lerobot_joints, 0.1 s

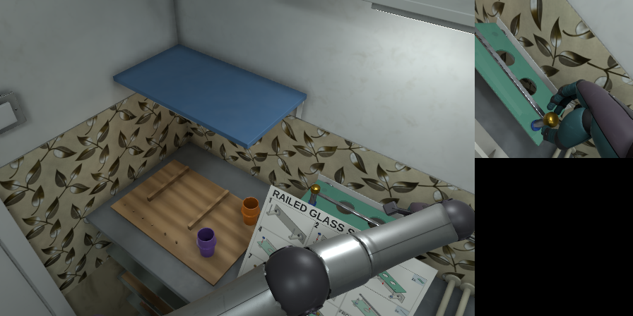R joints 38 61 17 37 15 59 -57, 712 -306 1077, 0 0 -100, 95 31 0, 27, tips 17 26 124, 24 68 125, 6 68 125, -10 40 66, -22 39 59. Torso joints 742. Base. Camera 24 -288 1834, 59 44 -68, 60 -80 0
{"j1.pos": 38.4, "j2.pos": 60.9, "j3.pos": 16.9, "j4.pos": 37.2, "j5.pos": 15.5, "j6.pos": 59.3, "j7.pos": -56.7, "grip.pos": 28, "thumb_x.pos": 16.5, "thumb_y.pos": 25.8, "thumb_z.pos": 124.0, "index_x.pos": 23.7, "index_y.pos": 67.9, "index_z.pos": 125.2, "middle_x.pos": 6.0, "middle_y.pos": 67.5, "middle_z.pos": 124.9, "ring_x.pos": -9.9, "ring_y.pos": 39.9, "ring_z.pos": 65.7, "little_x.pos": -21.6, "little_y.pos": 38.9, "little_z.pos": 59.2, "t1.pos": 741.8, "forward.pos": 0.0, "left.pos": 0.0, "turn_left.pos": 0.0}

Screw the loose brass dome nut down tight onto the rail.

{"j1.pos": 38.7, "j2.pos": 62.3, "j3.pos": 17.7, "j4.pos": 34.9, "j5.pos": 15.6, "j6.pos": 61.7, "j7.pos": -58.6, "grip.pos": 28, "thumb_x.pos": 14.4, "thumb_y.pos": 26.1, "thumb_z.pos": 124.2, "index_x.pos": 23.7, "index_y.pos": 68.3, "index_z.pos": 125.1, "middle_x.pos": 6.0, "middle_y.pos": 67.7, "middle_z.pos": 125.0, "ring_x.pos": -9.9, "ring_y.pos": 39.8, "ring_z.pos": 65.7, "little_x.pos": -21.4, "little_y.pos": 39.0, "little_z.pos": 59.2, "t1.pos": 741.9, "forward.pos": -0.1, "left.pos": -0.2, "turn_left.pos": 0.0}
